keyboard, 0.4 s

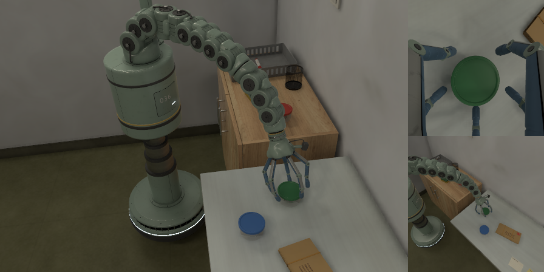R 223 999 935, 19 90 -39, -97 13 -18, 115, tips 0 -64 191, 61 -20 192, 38 52 191, -38 52 191, -61 -20 192. Camera 1797, -5 62 79, 100 8 0

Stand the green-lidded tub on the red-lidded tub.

> d1 f9 s1
